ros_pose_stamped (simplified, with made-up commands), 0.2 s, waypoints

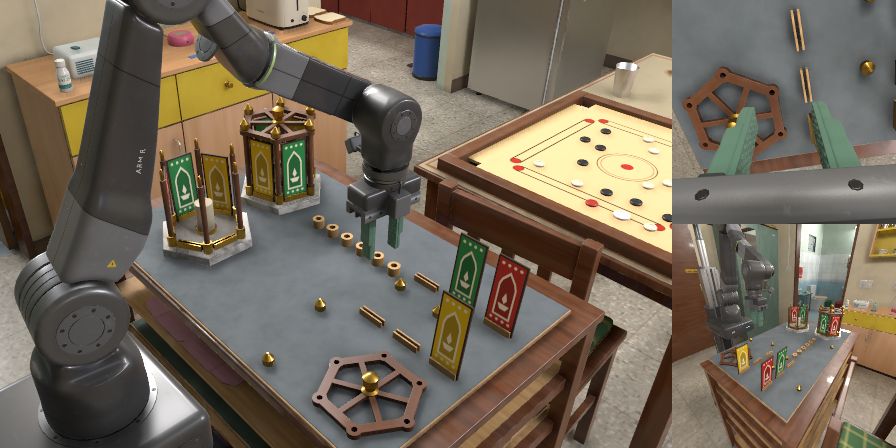R 510 -127 213, 0 0 -100, 99 -11 0, 42. Base. Camera -136 -717 830, 57 61 -55, 74 -68 0
pose: {position: {x: 0.5097, y: -0.1265, z: 0.2126}, orientation: {x: -0.746, y: -0.666, z: -0.001, w: 0.002}}
gripper: {position: 0.0417}
base: {forward: 0.0000, left: 0.0000, turn_left: 0.000}

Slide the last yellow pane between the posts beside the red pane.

pose: {position: {x: 0.5212, y: -0.1788, z: 0.2032}, orientation: {x: -0.731, y: -0.683, z: 0.002, w: -0.001}}
base: {forward: -0.0001, left: 0.0002, turn_left: 0.000}
